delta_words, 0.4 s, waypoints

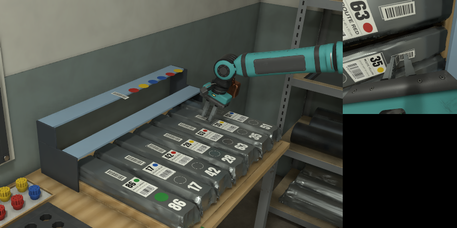R 180 693 1453, -22 96 15, -79 -27 55, 22. Camera 782, 2 43 90, 100 -5 0

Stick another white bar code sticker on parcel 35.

R down 10 tipnear 10 tipright 15 open 4
